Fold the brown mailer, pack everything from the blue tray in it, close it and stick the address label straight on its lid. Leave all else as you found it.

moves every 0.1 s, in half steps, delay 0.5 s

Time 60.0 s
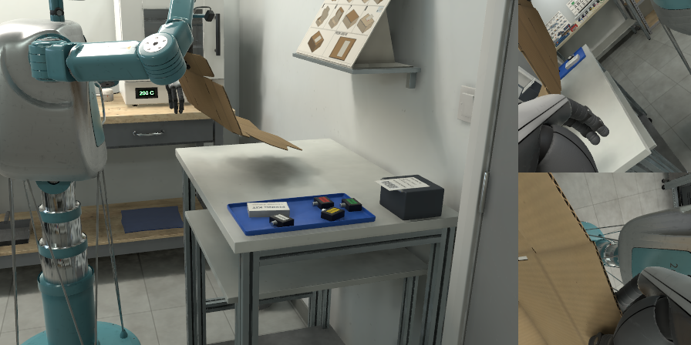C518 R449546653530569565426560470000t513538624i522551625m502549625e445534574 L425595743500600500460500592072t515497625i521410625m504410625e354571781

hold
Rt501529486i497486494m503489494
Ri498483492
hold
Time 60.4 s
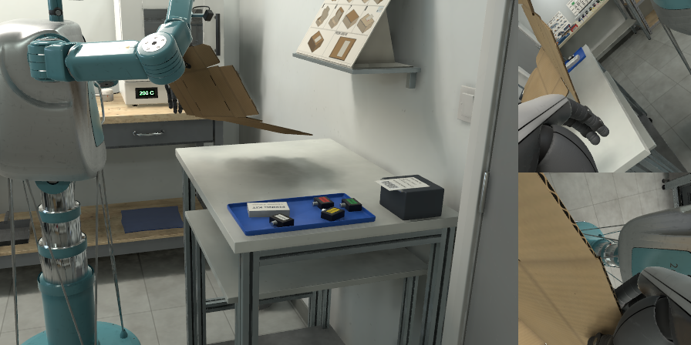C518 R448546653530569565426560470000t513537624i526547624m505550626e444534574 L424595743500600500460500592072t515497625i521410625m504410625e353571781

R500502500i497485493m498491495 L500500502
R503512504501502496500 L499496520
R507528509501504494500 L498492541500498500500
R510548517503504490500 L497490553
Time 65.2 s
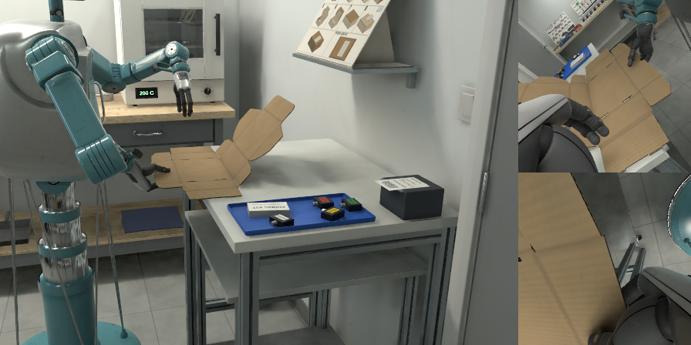C518 R431629654570500572500600500000t515539623i522551625m505552626e411589555 L434598736501600498460503592072t515497625i521410625m504410625e363576777

Rt505528486i498487494 L535544404502504500500
Ri499486494m499485491 L527552407504506499500
Rm501488494 L518560427504506499500
Ri499487494m502490495 L509564452
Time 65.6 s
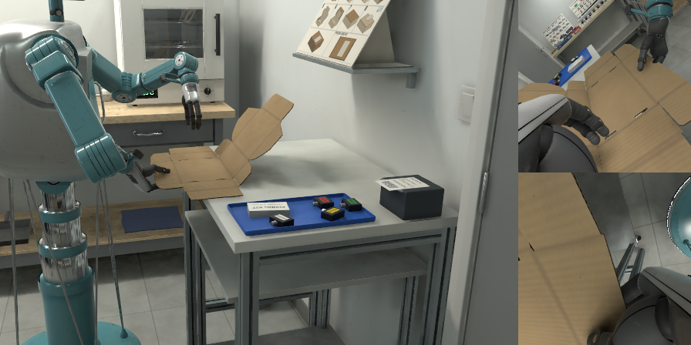C518 R431630654568500573500600500000t516539623i523551625m509551626e411588555 L444605715501600497462503592072t515497625i521410625m504410625e376583766

Ri496490495m501489494 L503558477
Ri495491496m499485491 L501548492500500500500
Ri496489495m500486492 L502528500
Ri498487494m502489494 L499526504t500497500i500502500m500500501
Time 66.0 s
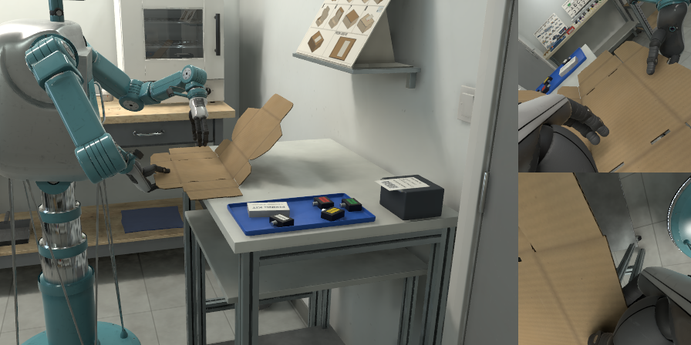C518 R431629654568500573500600500000t514539623i521551625m503551625e411588555 L451615695500600499465501594072t515497625i521410625m504410625e387588753

Lt500492501i500504501m500501501
Lt500488501i499506501m499502501
Rt505522491i499489495m500490495 Lt500490500i499505500m499501500
Rt501509497i500496498m499496498 Lt500489500
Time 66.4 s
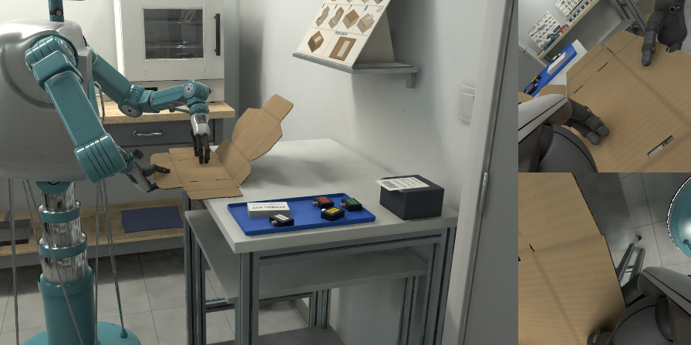C518 R431629654568500573500600500000t515539623i522551625m503551626e411588555 L453625688500600500467501594074t515499624i521410625m505411625e388591747

Rt499500500i500501500m499500500 L497526506502500502500t500486500i500507500m500502500
Rt500499500m500501500 Lt500488501i500505501m500501501
Rt500499500i500502500m500502500 Lt500490501i500504501m500500501
Rt500499499i500503500m500503499 Lt500492501i500503501
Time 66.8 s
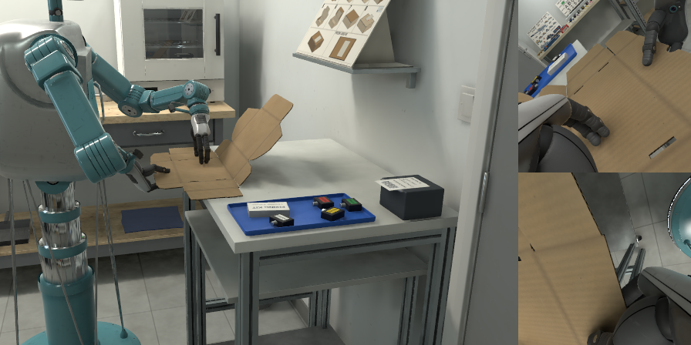C518 R431629654568500573500600500000t515539623i520551625m505551626e411588555 L453625687501600499467501594074t515500624i521411625m504412625e388591747

Rt500496499i500506500m500506499 Lt500494501i500502500
Rt500489500i500512501m500512500
Rt500484500i500516500m500512499 Li500503500
Rt500482501i500519500m500515500 Lt500492500
Rt500482501i500519500m500516500
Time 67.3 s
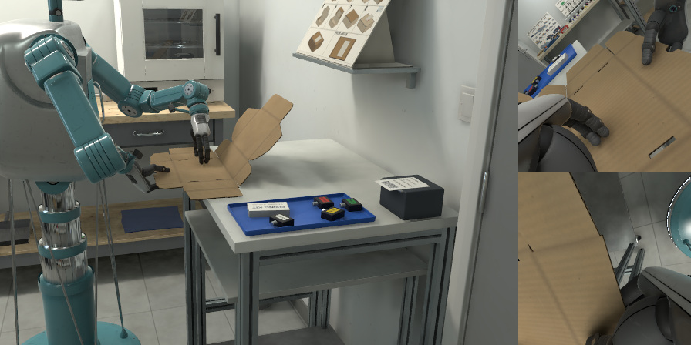C518 R430630654568500573500600500003t515536624i521553625m505553626e411588555 L453625688501600499467501594073t516499624i521411626m504412625e388591747

Rt500482501i500519500m500517501 Li500504500
Rt500482500i500517500m500518500 Lt500493500i500503500
Rt500489500m500516500 Lt500494500i500502500
Rt500495500i500506500 Lt500495500m500499500
